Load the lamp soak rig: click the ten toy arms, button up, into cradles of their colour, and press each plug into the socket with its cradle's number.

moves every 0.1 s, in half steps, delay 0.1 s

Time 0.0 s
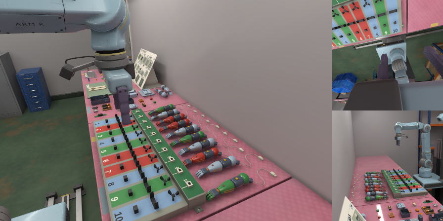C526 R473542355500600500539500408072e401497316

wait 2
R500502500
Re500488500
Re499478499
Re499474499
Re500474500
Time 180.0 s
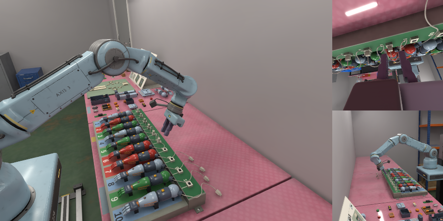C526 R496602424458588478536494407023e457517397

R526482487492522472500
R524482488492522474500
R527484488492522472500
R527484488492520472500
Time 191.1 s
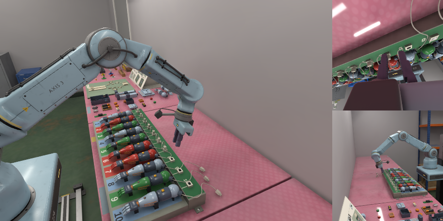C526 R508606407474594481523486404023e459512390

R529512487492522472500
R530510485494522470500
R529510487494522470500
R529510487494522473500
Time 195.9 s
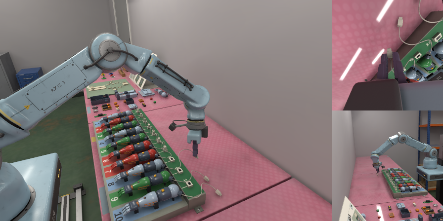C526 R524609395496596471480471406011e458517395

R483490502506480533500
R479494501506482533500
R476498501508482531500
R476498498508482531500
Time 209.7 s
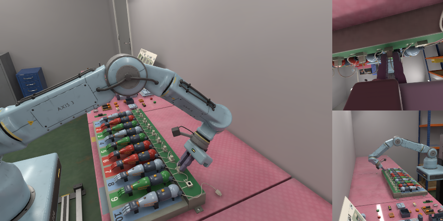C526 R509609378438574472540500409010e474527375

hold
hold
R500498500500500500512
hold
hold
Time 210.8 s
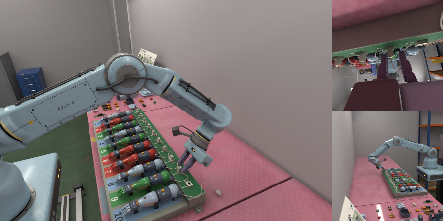C526 R509609378438574473540500409023e474526375

R508490506505500487500
R515480507509500480500
R520476509512502475500
R523474503508508470500
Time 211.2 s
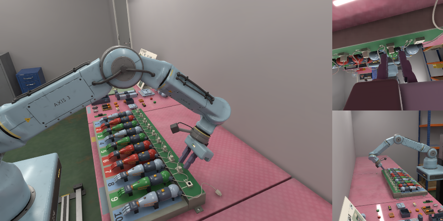C526 R511606380447581476540500409023e472522375

R527474499501514469500
R527480494498518472500
R527482491495520474500
R526482489492522474500
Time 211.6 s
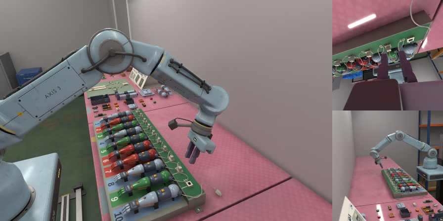C526 R518600379466592482527491404023e467511373

R524482491492524474500
R524482488492524474500
R526482487492524474500
R527482488492522474500
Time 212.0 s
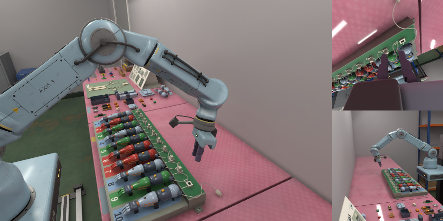C526 R522597376479596481509482402023e464507374

R527482488492522474500
R527486488492524474500
R524494488492524474500
R526510487492522474500
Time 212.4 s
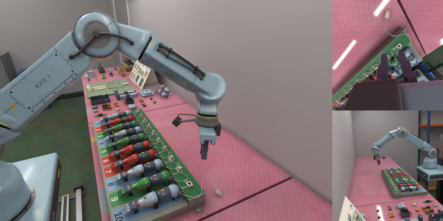C526 R528593374494597477487476404023e460504376

R526522487492522474500
R526540487492524474500
R527550488491524473500
R527556488491524473500
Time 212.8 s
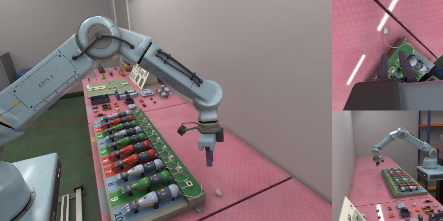C526 R534599371508595471466475409023e460507381

R524556488492522474500
R523552486494522476500
R522546488495520477500
R517536492495514483500
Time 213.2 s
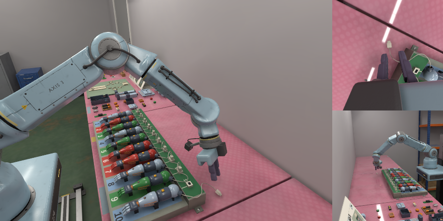C526 R539611368520591463446478418023e462516389

R510524493496510487500
hold
R500502500
hold
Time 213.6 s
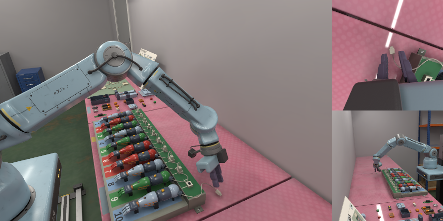C526 R541616366524588459440481422023e463523393

hold
R500504500498498504500
R499510499498498510497
R499516499498496516500
R496518498497496520500
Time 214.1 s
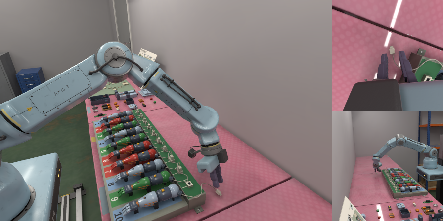C526 R541617366522588459441478422022e464524393

R496520496497496517500
R496522496497496514500
R496520493
R496516493
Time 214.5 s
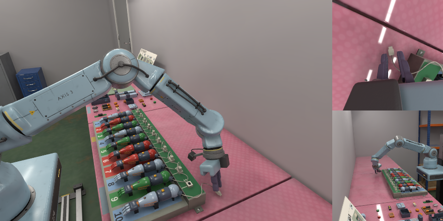C526 R540621366512590457447469421020e467528390

R496510496
hold
hold
R500500500500500500480
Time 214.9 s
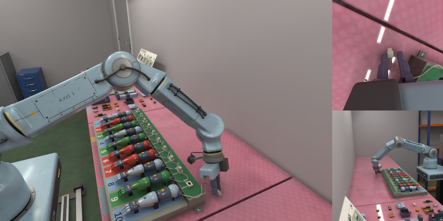C526 R539623365511590457448469421020e468529390

hold
hold
hold
hold
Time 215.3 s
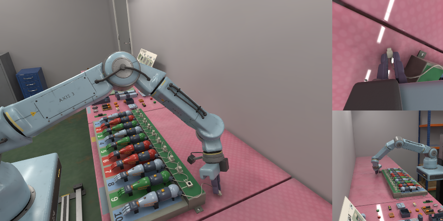C526 R539623365511590457448469421011e468529390

hold
hold
hold
R503482506500498503500
R504466510501498504500
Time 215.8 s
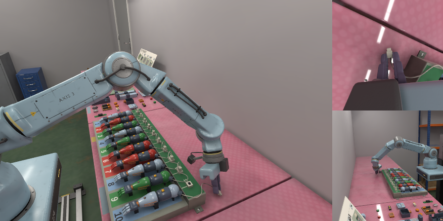C526 R539623365511590457448468421010e468529390

R500462508504492513500
R494470506508486523500
R490476504509484527500
R487480504509484530500
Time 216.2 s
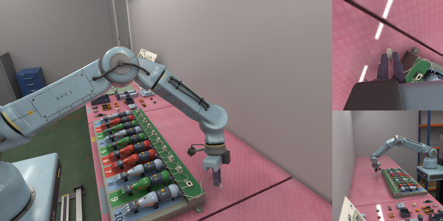C526 R539616367503592461458466416010e469524384

R486482502509482533500
R487484501511482531500
R487482501509482530500
R487482501509482530500
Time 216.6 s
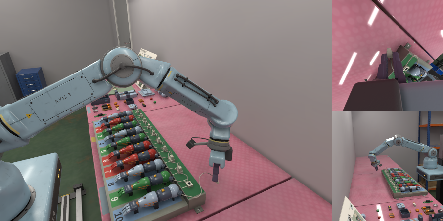C526 R536612367488594467476465410010e471524379

R484484501509484530500
R484486501511484531500
R483488500511482531500
R482492498508482531500
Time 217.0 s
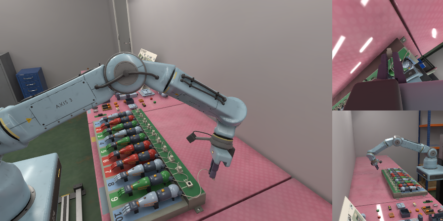C526 R533608368468591472498470405010e475528373

R479496495508482531500
R477498497509482530500
R476498495509484530500
R476498495509484530500
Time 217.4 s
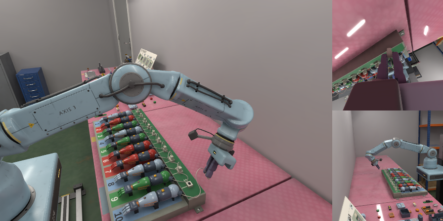C526 R528607367452583473517478404010e478533371

R477500497511482531500
R477498497511482531500
R479496495509482530500
R482498495506484527500
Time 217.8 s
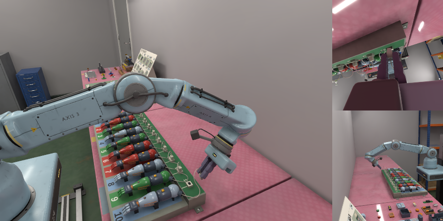C526 R524607366439574472531490406010e480538370

R486498497505488520500
R492500497504492513500
R494498497
R497500500500500503500
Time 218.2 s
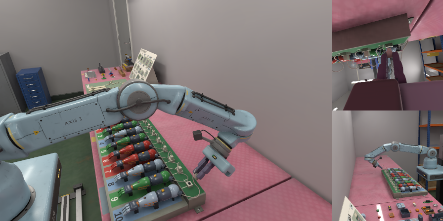C526 R520606365431565469541500409010e481542370

hold
hold
R493500496
R486500491
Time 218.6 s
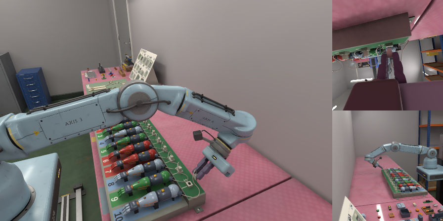C526 R520606365430564469541501409010e481542370

R482500490501500499500
R480502491
R485504493
R490504496
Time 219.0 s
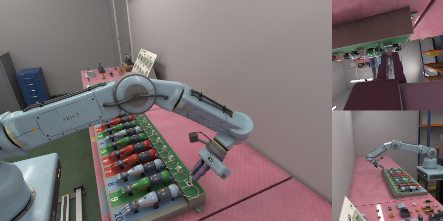C526 R516606364430565469541501409010e479536369

R494506497
R499506499
R500508500
R500512500
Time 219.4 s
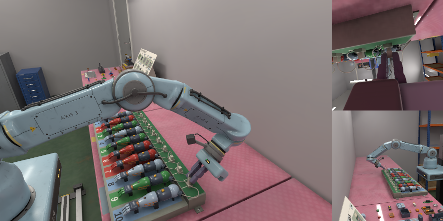C526 R515608363431565469541501409010e479536369

R499514499
R497518497
R497518497
R496516496
